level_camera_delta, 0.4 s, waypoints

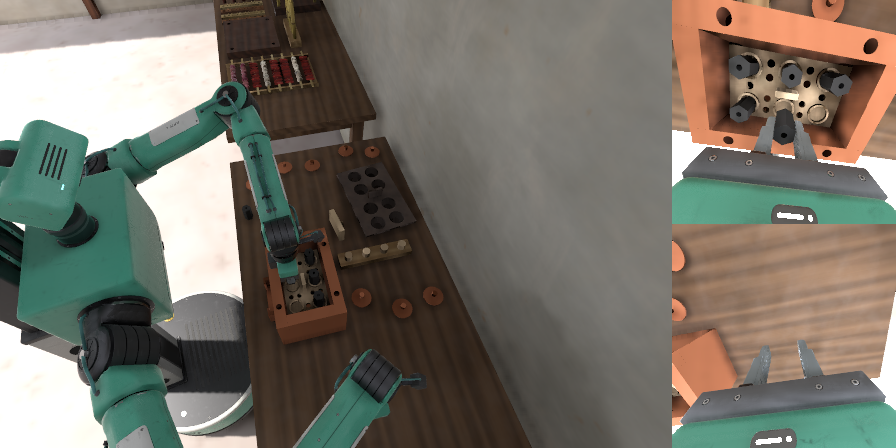R 69 862 123, 0 100 1, 22 1 -97, 40. L -128 882 432, 0 100 0, 22 0 -97, 26. Base. Camera 1788, 0 83 56, 100 0 0

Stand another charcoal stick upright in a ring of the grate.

R500500500 L499502500500500500488 B500500500
